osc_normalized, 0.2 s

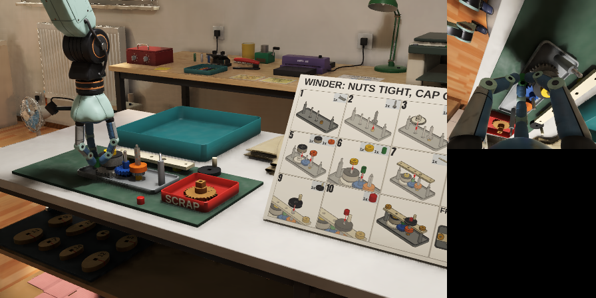R 436 39 68, 0 0 -100, 100 0 0, 11, tips 0 -12 147, 13 7 146, -12 7 147. Base. Camera -369 -826 460, 80 52 -31, 54 -84 -1

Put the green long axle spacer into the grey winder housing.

[0.161, -0.120, 0.146, 0.000, 0.000, 0.000, 1.00, 0.000, 0.000, 0.000, 0.000, 0.000, 0.000, 0.000, 0.000, 0.000, 0.000, 0.000, 0.000]
